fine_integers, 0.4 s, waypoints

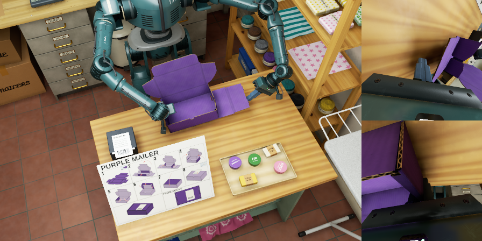R 440 -85 912, -53 20 -82, -7 -98 -19, 9. L 498 315 927, -5 -67 -74, -6 -74 68, 0. Base. Camera 1464 -265 2442, -52 13 -84, 29 96 -3
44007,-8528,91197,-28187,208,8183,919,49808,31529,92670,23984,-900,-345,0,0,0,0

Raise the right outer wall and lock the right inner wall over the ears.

43914,-8696,90578,-28005,360,8564,438,49426,26362,90693,23667,-898,-384,0,2,-6,0
